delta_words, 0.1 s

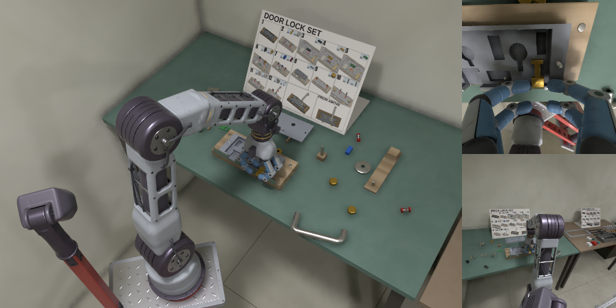R -22 1090 814, -11 99 -14, 80 0 -60, 23, tips 18 -20 131, 18 19 131, -18 19 131, -18 -19 131. Base. Camera 1143, -8 77 63, 100 10 0

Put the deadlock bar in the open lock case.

R left 3 up 25 away 9 tipaway 1 ccw 4 open 10t500494500i500506500m500507500r500493500 B500500500
